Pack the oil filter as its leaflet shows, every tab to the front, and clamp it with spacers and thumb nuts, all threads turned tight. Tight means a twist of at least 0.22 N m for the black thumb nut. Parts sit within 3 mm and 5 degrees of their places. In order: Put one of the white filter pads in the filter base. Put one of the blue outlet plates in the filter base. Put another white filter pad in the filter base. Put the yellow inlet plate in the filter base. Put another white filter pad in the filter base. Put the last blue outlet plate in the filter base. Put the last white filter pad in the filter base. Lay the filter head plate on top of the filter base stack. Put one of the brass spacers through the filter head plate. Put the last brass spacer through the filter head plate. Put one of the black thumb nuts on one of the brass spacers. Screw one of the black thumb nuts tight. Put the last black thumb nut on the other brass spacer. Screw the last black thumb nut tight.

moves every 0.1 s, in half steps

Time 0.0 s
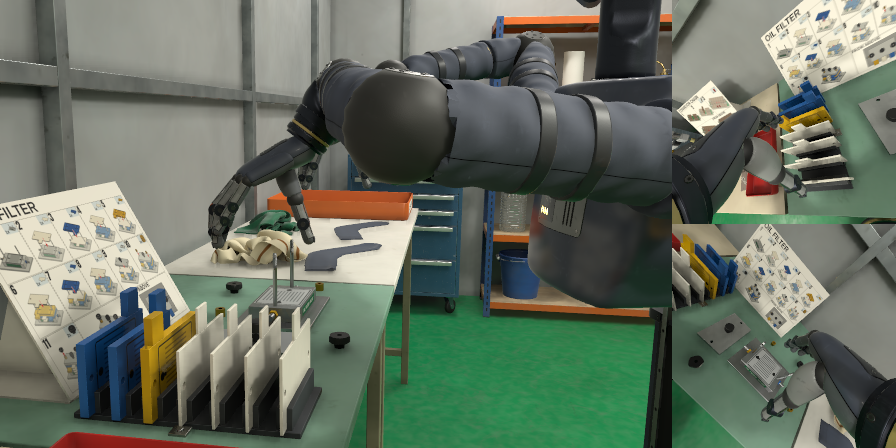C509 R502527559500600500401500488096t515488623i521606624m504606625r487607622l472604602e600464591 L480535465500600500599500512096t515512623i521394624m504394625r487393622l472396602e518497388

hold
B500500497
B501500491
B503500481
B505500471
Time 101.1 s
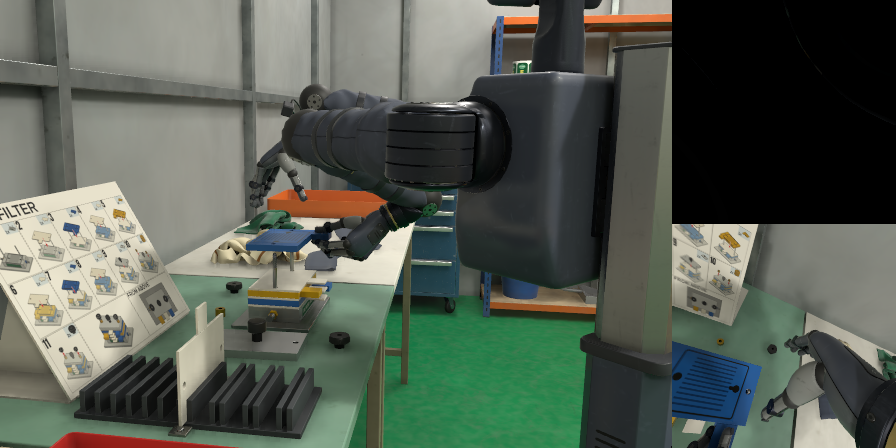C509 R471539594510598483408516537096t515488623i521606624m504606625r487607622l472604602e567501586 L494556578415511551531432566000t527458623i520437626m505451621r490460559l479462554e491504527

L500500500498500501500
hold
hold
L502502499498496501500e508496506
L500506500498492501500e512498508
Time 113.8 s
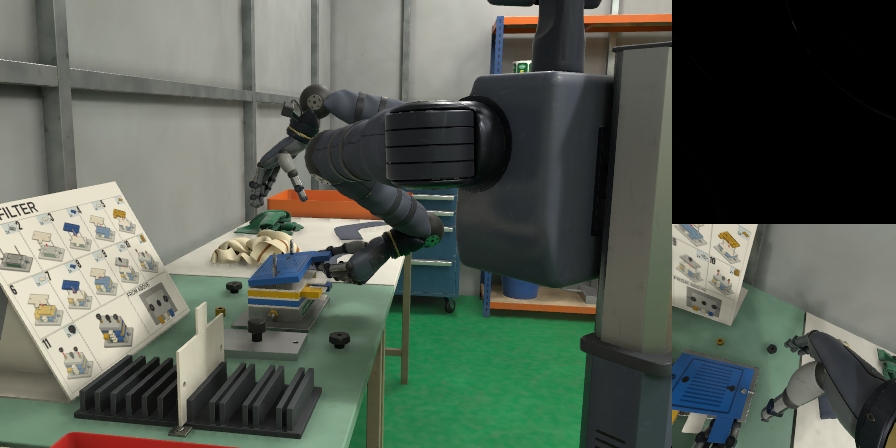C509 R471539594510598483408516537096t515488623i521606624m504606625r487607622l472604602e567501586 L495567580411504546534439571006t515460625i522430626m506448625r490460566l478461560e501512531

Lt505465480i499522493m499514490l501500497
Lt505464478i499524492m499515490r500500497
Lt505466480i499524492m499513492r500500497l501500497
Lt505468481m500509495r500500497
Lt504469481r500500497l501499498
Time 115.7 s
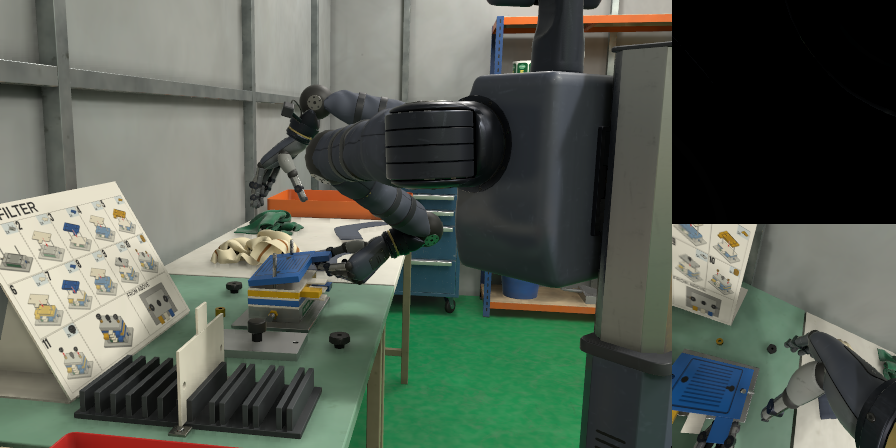C509 R471539594510598483408516537096t515488623i521606624m504606625r487607622l472604602e567501586 L495568581411505546534438571000t517455622i522432625m506457620r490459558l479462554e501512531

Lt500501500i500499500m500498500l500499500
Lt500502499i500497500m499496500l500499500
Lt501503499i500496500m499494501
Lt500510500i501493500m499486503r500500502l500500502
Lt500513501i502494500m500484505r500501504
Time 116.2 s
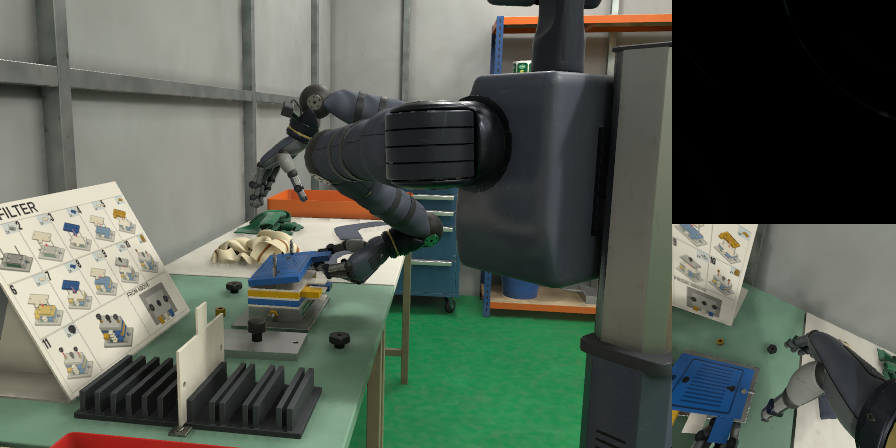C509 R471539594510598483408516536096t515488623i521606624m504606625r487607622l472604602e567501586 L494567580411504546534439571012t517463623i521425625m504447621r490459559l479461555e501512531

Lt499513501i502495500m501486504
Lt499506502i503497500m502492503r500502503l500500502
Lt499501501m501496501r500500502
Li503500500m501498501r500500502l500500502
R502498499 Li504501500r500500502
Ll501500502
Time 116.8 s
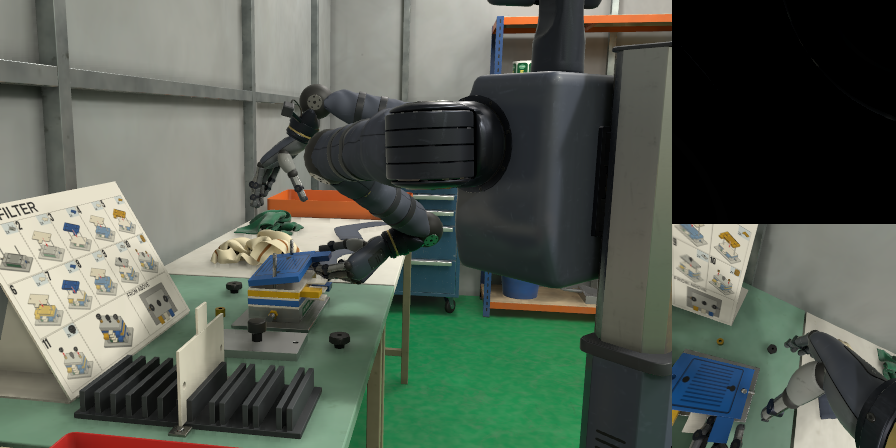C509 R471539594510598483408516537096t515488623i521606624m504606625r487607622l472604602e567501586 L494567580411504546534439571027t515471624i524422625m506436625r491461564l478461558e500512531

Li503502500r500500502
hold
Li502503500r500499501
hold
Li502504500
L500498497
L505500496500500503500i501504500
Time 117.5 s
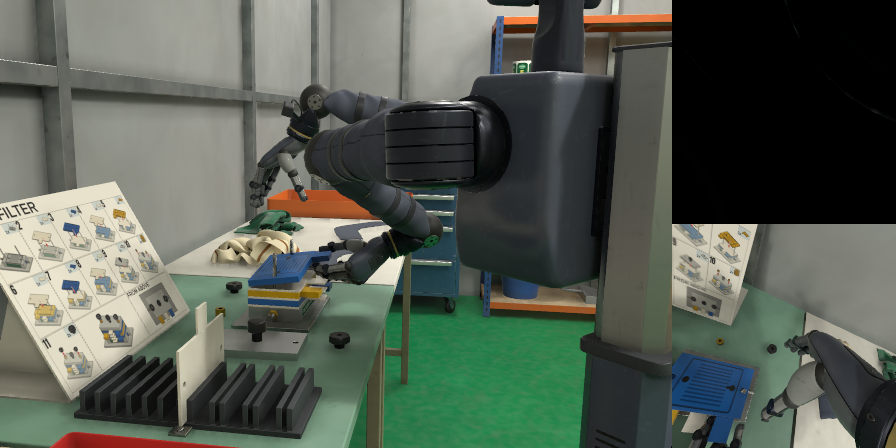C509 R471539594510598483408516537096t515488623i521606624m504606625r487607622l472604602e567501586 L494567580411503546534439571027t515471624i525423626m507436625r491460566l479461559e500512531

L507504496i501504500
R500498497 L510508499
L513510502i500503499
L512512505
L513514502i499499500
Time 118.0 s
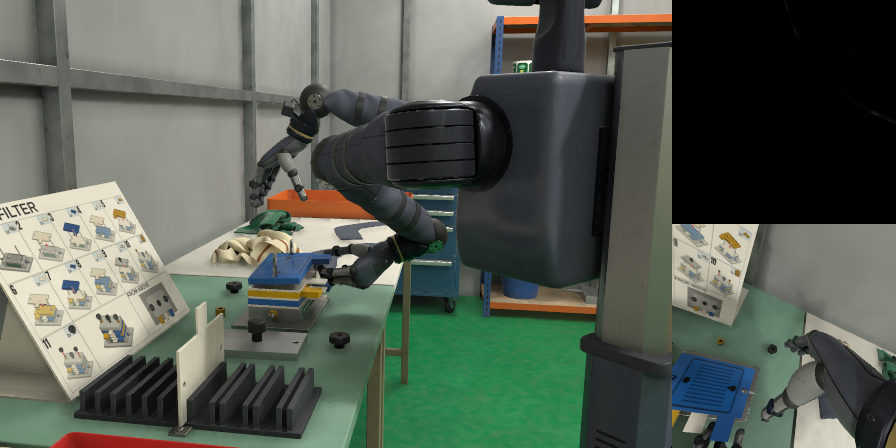C509 R471539594510598483408516537096t515488623i521606624m504606625r487607622l472604602e567501586 L497570581411502546535439571025t515471624i525427625m507436625r491460566l479461559e503515532

L513512500i499498500
R500500500 L513510497
L516508497i499501500
L521506497i499503500e515500505
L526502496i500506500e525488510
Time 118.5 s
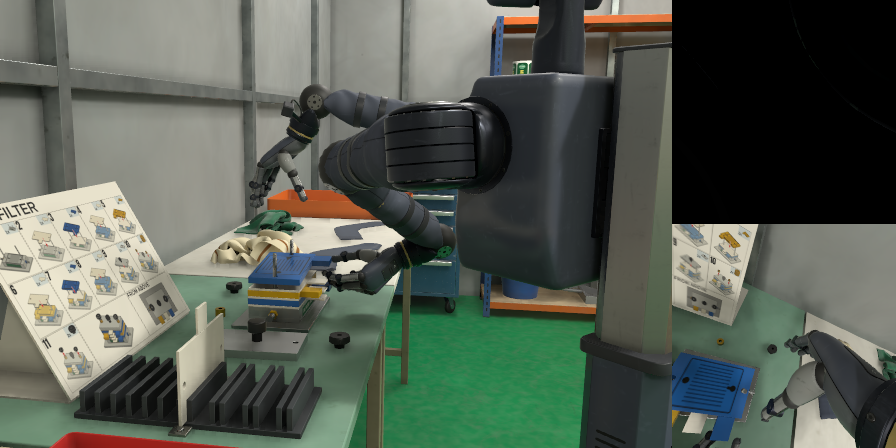C509 R471539594510598483408516537096t515488623i521606624m504606625r487607622l472604602e567501586 L502572580411503546535439571025t515471624i523427625m507436625r491460566l479461559e507517533

L529498496i500506500e523490509
L529498496i500507500e521490506
L519498497
L507498499
hold
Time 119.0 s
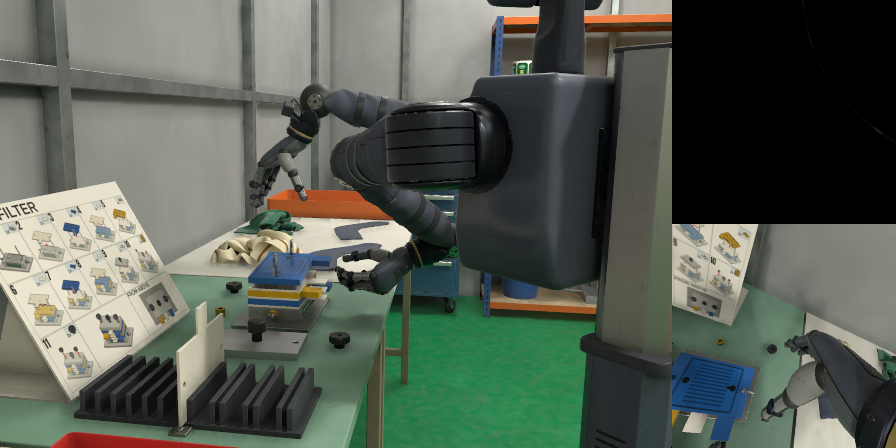C509 R471539594510598483408516537096t515488623i521606624m504606625r487607622l472604602e567501586 L507572579411503546535439571021t515471624i524435625m507436625r491460566l479461559e511515535

hold
L507478499502498499500e503476503
L512460495502498496500e501454504
L506458489507496486500e475456495
L494464484510494475500e444470484
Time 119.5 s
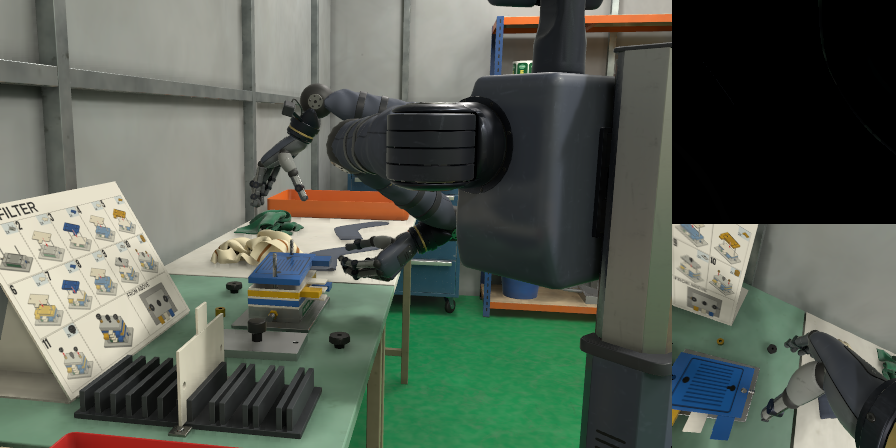C509 R471539594510598483408516537096t515488623i521606624m504606625r487607622l472604602e567501586 L508565578411508544528434570021t515471624i523435625m507436625r491460566l479461559e510508535

L487474482512492471500e432484476
L484482482514490470500e431498472
L486486483515490471500e434508469
L486488483515492471500e439504468
L483490483514492470500e446482470
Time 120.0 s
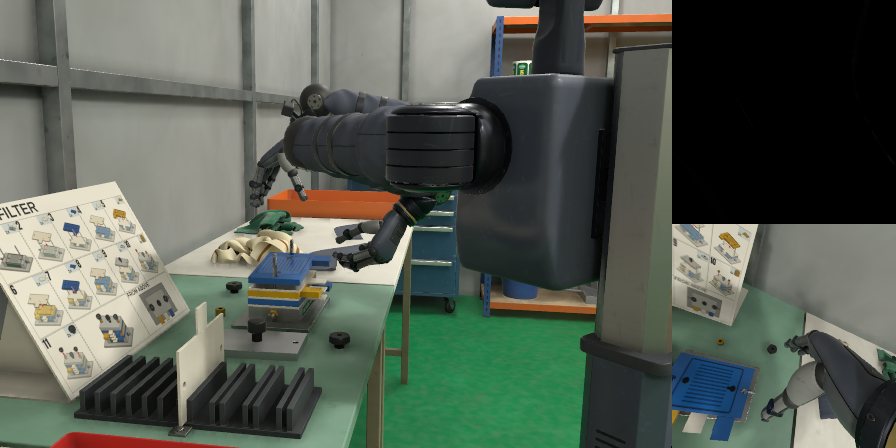C509 R471539594510598483408516537096t515488623i521606624m504606625r487607622l472604602e567501586 L504561573413528539502421561021t515471624i524435625m507436625r491460566l479461559e492507527

L481492484514492470500e451464468
L480492486515492471500e453460467
L478492487514490470500e452466462
L478492487514490470500e451478458
L478494487514492470500e448494452
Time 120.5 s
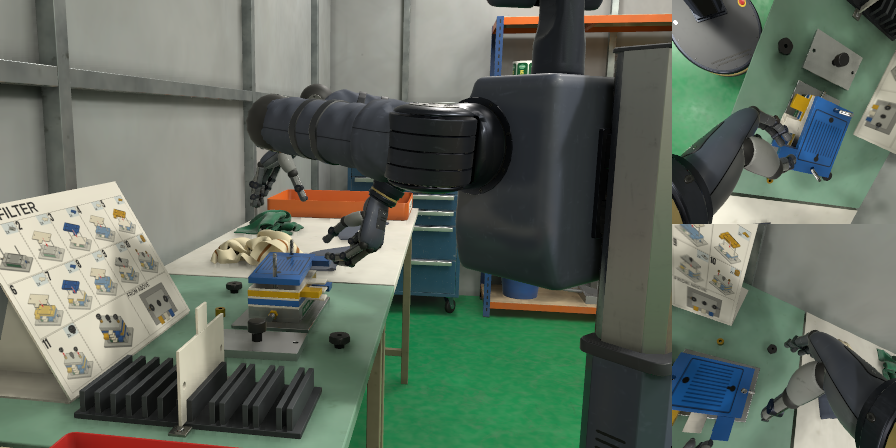C509 R471539594510598483408516537096t515488623i521606624m504606625r487607622l472604602e567501586 L499560569420547538474417549021t515471624i524435625m507436625r491460566l479461559e478498517

L477494488514492470500e446502446
L475494490514492470500e446510443
L472494492514492470500e450514442
L471496494514492470500
L472496495514492470500e458524439
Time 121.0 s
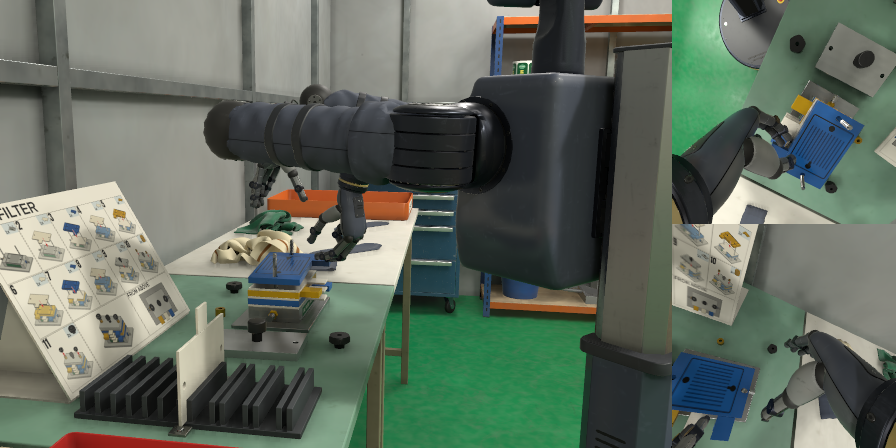C509 R471539594510598483408516537096t515488623i521606624m504606625r487607622l472604602e567501586 L492559566434564539447423535021t515471624i524435625m507436625r491460566l479461559e464501502

L469494498514492470500e462528440
L466496500514492470500e468524441
L463496503514492470500e473518444
L462494508514492470500
L458494515515492471500
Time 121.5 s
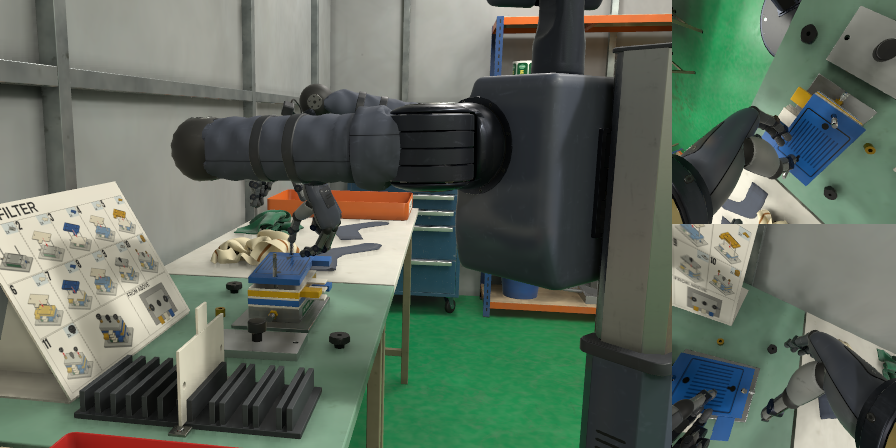C509 R471539594510598483408516537096t515488623i521606624m504606625r487607622l472604602e567501586 L483558568451575544424438520021t515471624i524435625m507436625r491460566l479461559e456507486

L453494528513492473500
L449496539512492474500
L462504538508496482500
L479514528505498493500
L492510515
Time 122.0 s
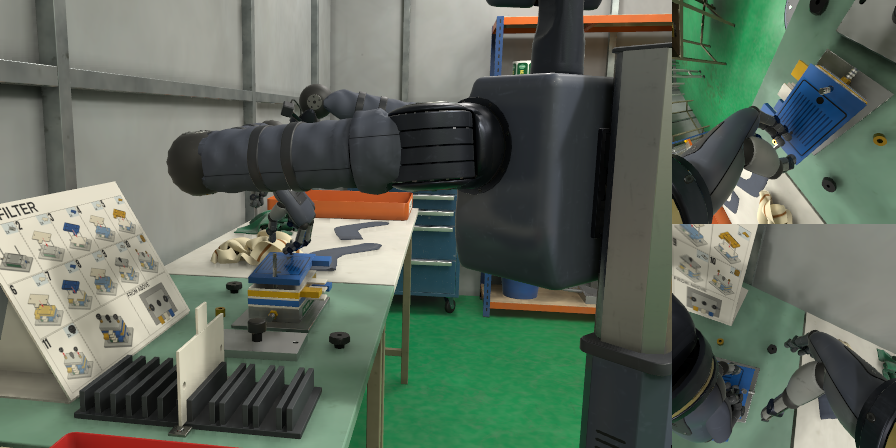C509 R471539594510598483408516537096t515488623i521606624m504606625r487607622l472604602e567501586 L474559576461579548414450512021t515471624i524435625m507436625r491460566l479461559e455512483

L498502504500500500500
hold
hold
hold
L503506500
L503510500
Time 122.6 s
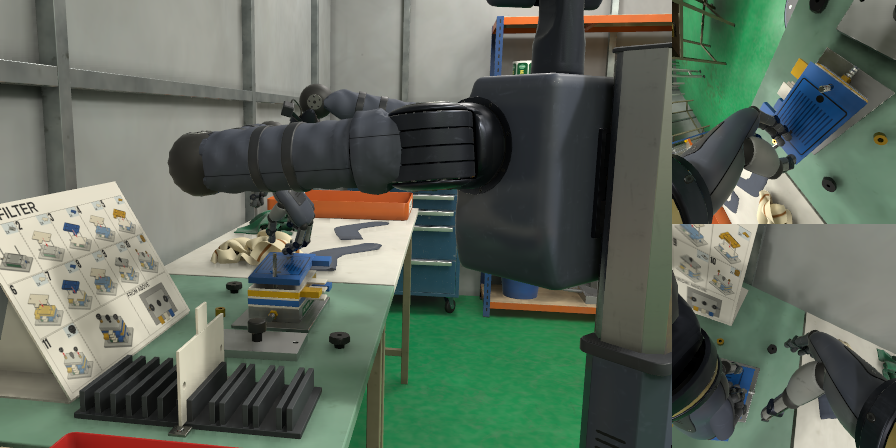C509 R471539594510598483408516537096t515488623i521606624m504606625r487607622l472604602e567501586 L474560577461579548414451512021t515471624i524435625m507436625r491460566l479461559e455512484

L500512500
L500510500
L500510500
L502510499
L502512499
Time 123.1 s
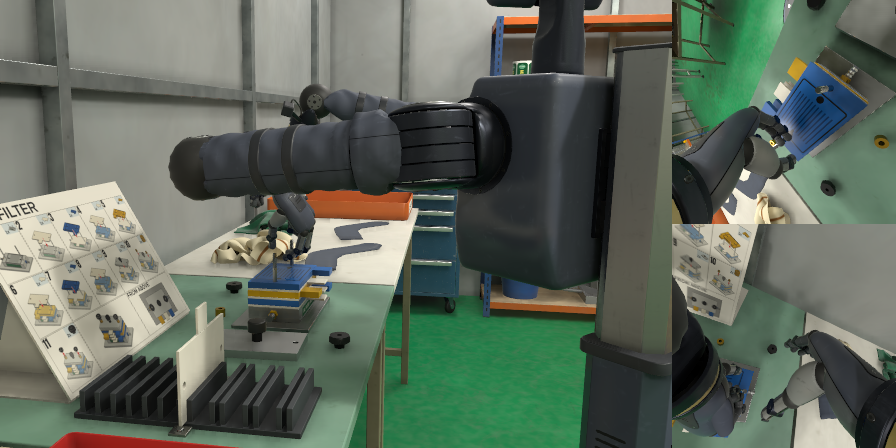C509 R471539594510598483408516537096t515488623i521606624m504606625r487607622l472604602e567501586 L474563577461579548414450512021t515471624i523435625m507436625r491460566l479461559e455514484

L500512500501500502500
L500510500
L500510500
L500512500
L502510499
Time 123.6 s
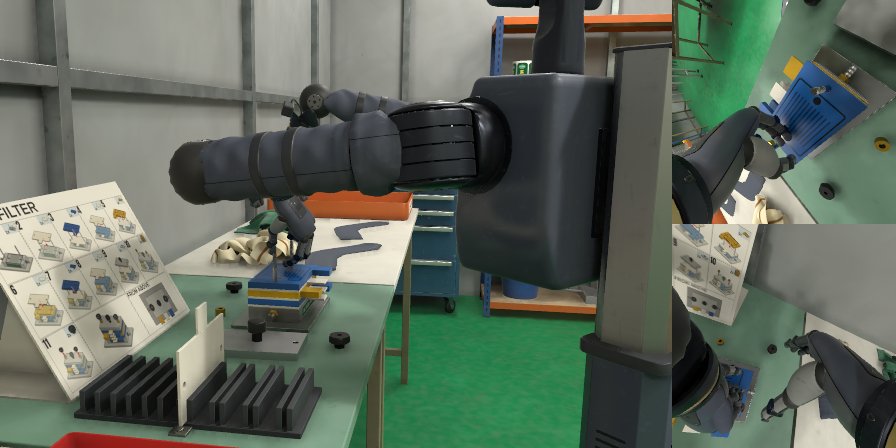C509 R471539594510598483408516537096t515488623i521606624m504606625r487607622l472604602e567501586 L474566577461578548414450512021t515471624i523435625m507436625r491460566l479461559e455515483

hold
L500500500
hold
hold
L500478500e498484501
L500454494499500498500e496472498
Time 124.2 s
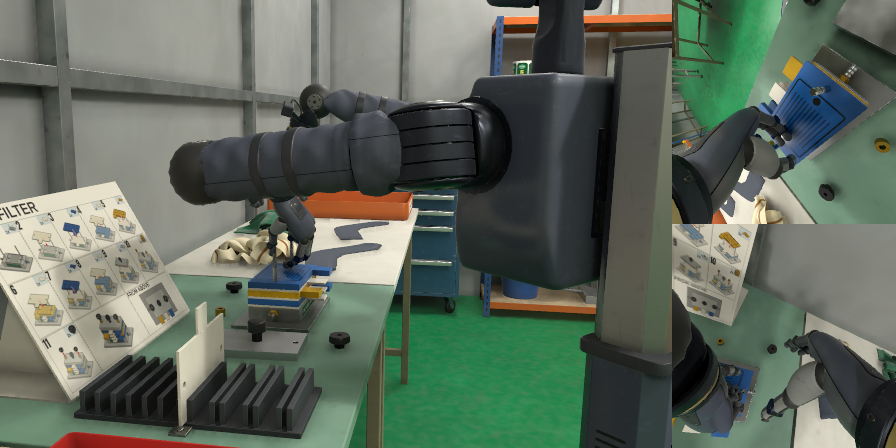C509 R471539594510598483408516537096t515488623i521606624m504606625r487607622l472604602e567501586 L474565577461578548414450512020t515471624i523435625m507436625r491460566l479461559e455514483

L496442464498500489500
L491444431497500479500
L484450405496502474500
L481458389495502473500
L482466384495500473500
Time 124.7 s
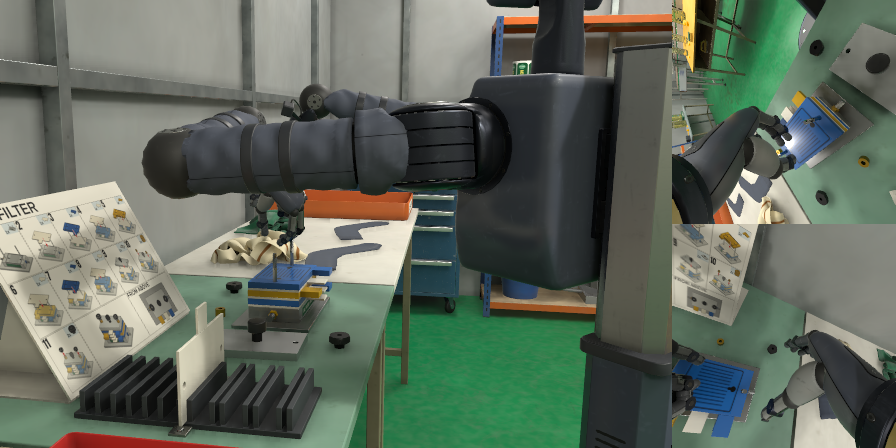C509 R471539594510598483408516537096t515488623i521606624m504606625r487607622l472604602e567501586 L471551557476585546407467513020t515471624i523435625m507436625r491460566l479461559e451511465

L483470385495500475500e496490390
L482474384496502477500
L481478382496502480500
L481482379496500483500
L481484379496500483500
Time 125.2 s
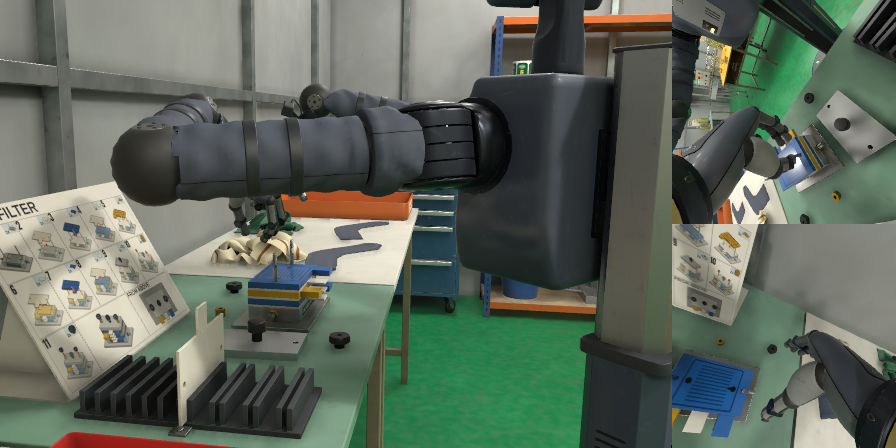C509 R471539594510598483408516537096t515488623i521606624m504606625r487607622l472604602e567501586 L467544525494590544402486515020t515471624i523435625m507436625r491460566l479461559e453509434

L481488379497502484500
L481492379497502487500
L481496379497500490500
L481500379496500493500
L481504379498500494500
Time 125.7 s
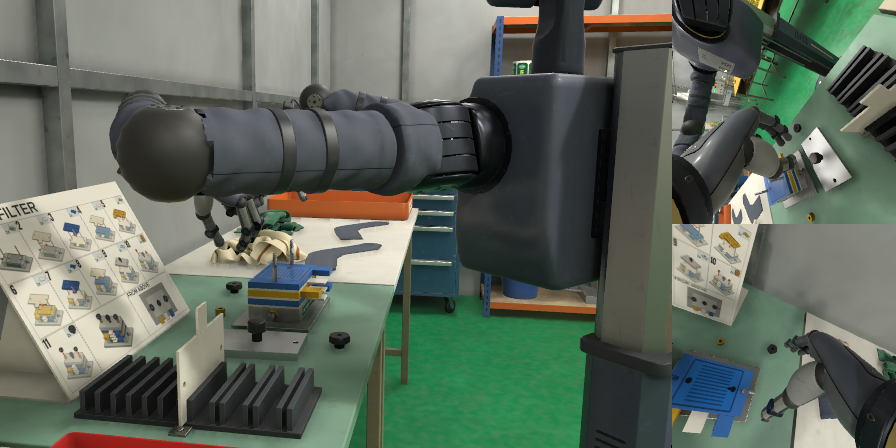C509 R471539594510598483408516537096t515488623i521606624m504606625r487607622l472604602e567501586 L462542492504590543401497515020t515471624i523435625m507436625r491460566l479461559e465503407

L482510384498500494500
L484516392e554484443
L486522407e549492453
L491526437e532490473
L496524464e518494484
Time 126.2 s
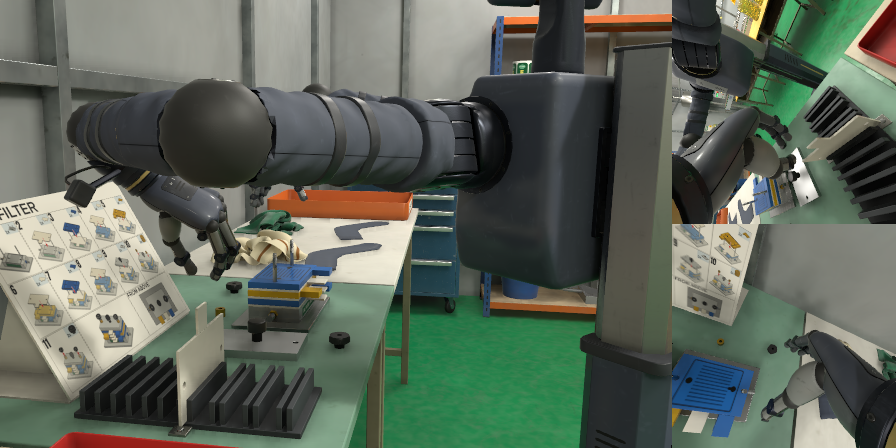C509 R471539594510598483408516537096t515488623i521606624m504606625r487607622l472604602e567501586 L458547466506590542401499515020t515471624i523435625m507436625r491460566l479461559e479498393

L498514486e508500493
L499504496e502500499
L502502499499500498500e500500500
Le500498500
hold
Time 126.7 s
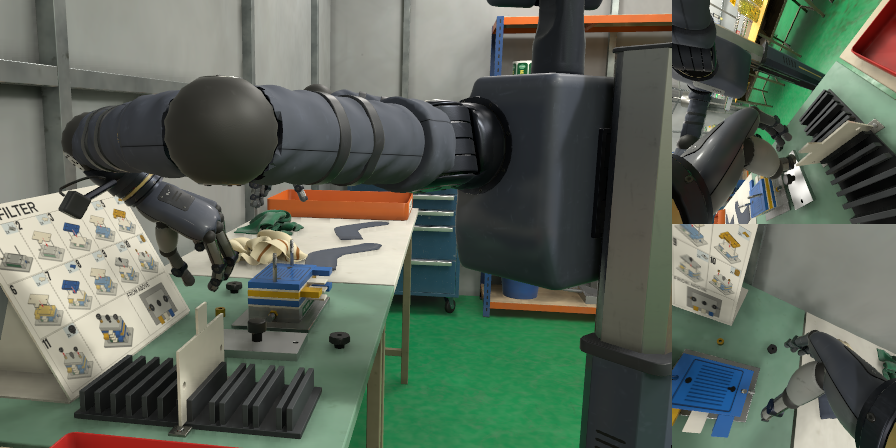C509 R471539594510598483408516537096t515488623i521606624m504606625r487607622l472604602e567501586 L458549464507591542401500515020t515471624i523435625m507436625r491460566l479461559e480498392

hold
hold
hold
L500516500t500498499m500502499
L498532501t501488497i499505499m499506498r499499499l500499499
L497542500t500497499i500501500m500502499r499500500l500499500
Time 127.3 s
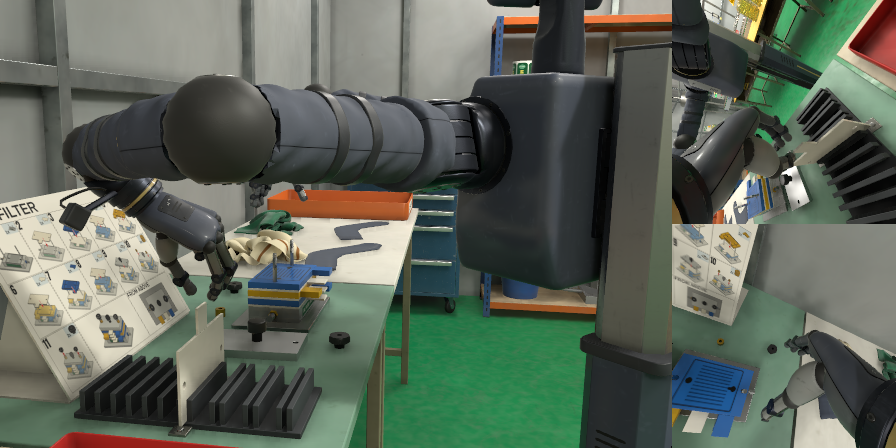C509 R471539594510598483408516537096t515488623i521606624m504606625r487607622l472604602e567501586 L458553464507591542401500515012t516465623i523437625m506439624r490460565l479461559e480498392

L499544498t501488497i499506499m500506498r500500498l500500499
L500538500t499501500i501500500m500500501r500500501l500500501
L501526502t500492498i500504499m500504499r500500498l500500499
L502514499t499509503i501497501m500495502r500500502l500500501
Lr500500501
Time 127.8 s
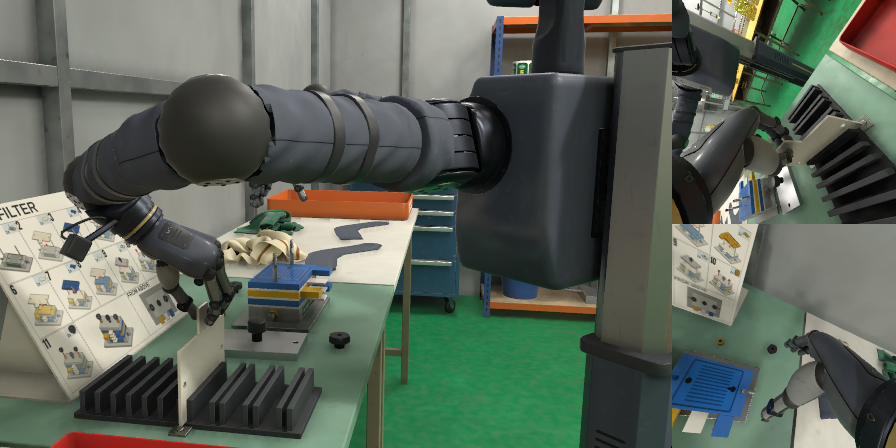C509 R471539594510598483408516537096t515488623i521606624m504606625r487607622l472604602e567501586 L458561464507591542401500515009t515463623i524439625m506440624r490460565l479461559e479498393

L500500500
hold
hold
hold
hold
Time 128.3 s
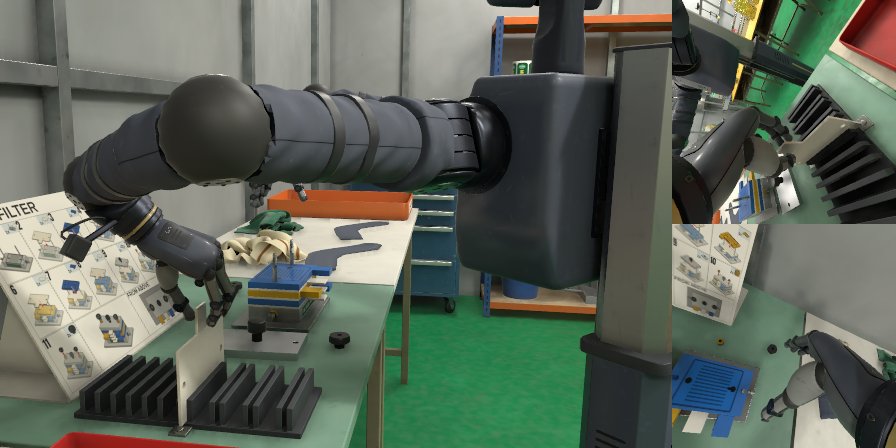C509 R471539594510598483408516537096t515488623i521606624m504606625r487607622l472604602e567501586 L458561464507591542401500515018t515469625i524437625m506437625r490460566l479461560e479498393

L501500502
hold
hold
hold
L500498500
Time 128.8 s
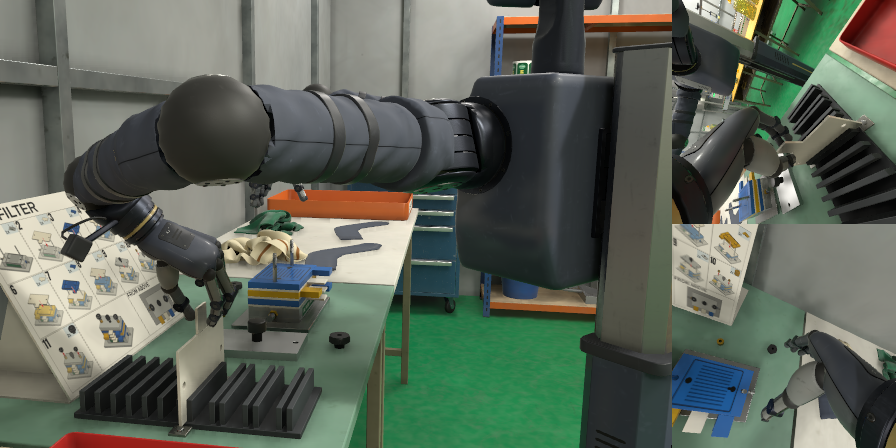C509 R471539594510598483408516537096t515488623i521606624m504606625r487607622l472604602e567501586 L458561464507591542401500515018t515469625i524437625m506437625r490460566l479461560e479498393

Lt500494500i500505500m500505500
hold
Lt500494500i500505500m500505500
Lt500494500i500505500m500506500
Lt500495500i500505500m500505500
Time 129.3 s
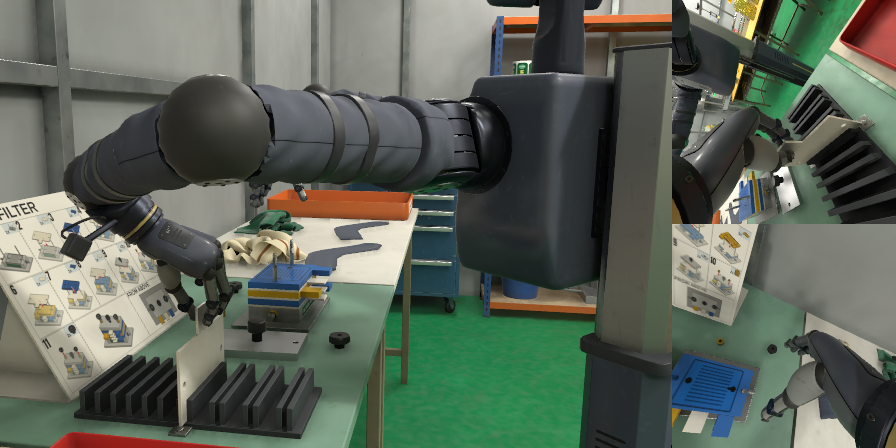C509 R471539594510598483408516537096t515488623i521606624m504606625r487607622l472604602e567501586 L458561464507591542401500515003t515462625i524443626m506444626r490460566l479461560e479498393

Lt500495500i500505500m500506500
Lt500497499i500504500m500501499
Lt502482493i498507497m499507496r500500499l500500499
Lt504467484i496513493m499514491r500500497l501500497
Lt506459476i495519490m498520488
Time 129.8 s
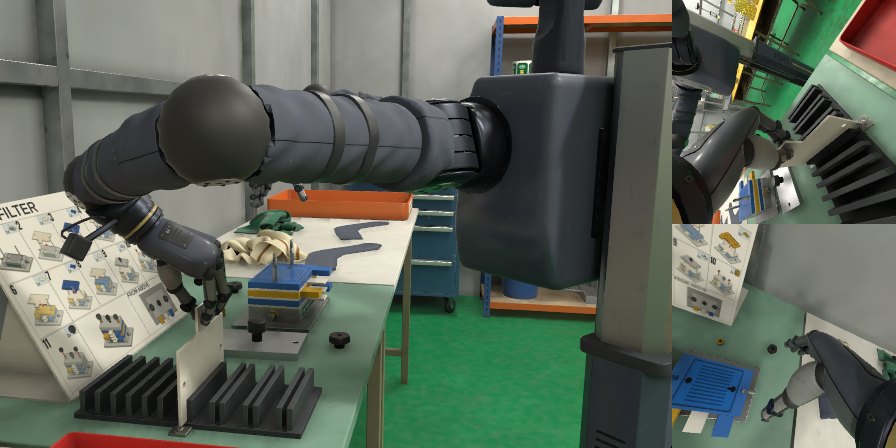C509 R471539594510598483408516537096t515488623i521606624m504606625r487607622l472604602e567501586 L458561464507591542401500515000t516459624i523446625m509446625r490460564l479461558e479498393

Lr500500497
Ll501501497
Li496519490
hold
hold
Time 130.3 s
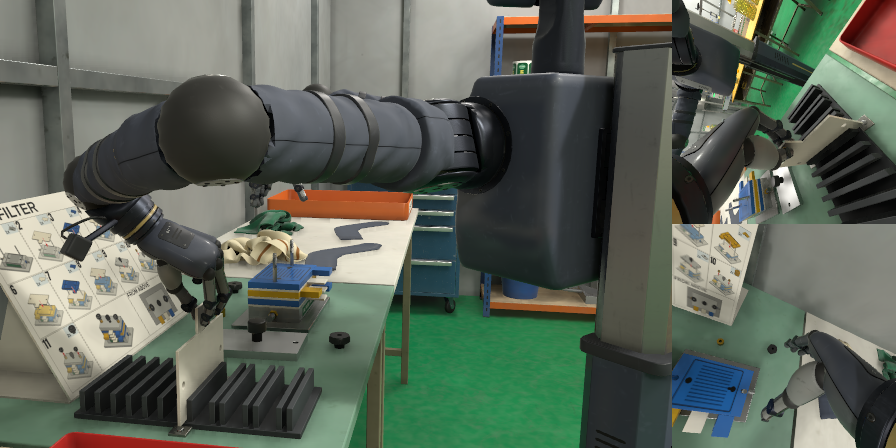C509 R471539594510598483408516537096t515488623i521606624m504606625r487607622l472604602e567501586 L458561464507591542401500515000t516459624i526446625m507446625r490460562l479462555e479498393

hold
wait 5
L500488500
L500476500
L502470499
L501468502
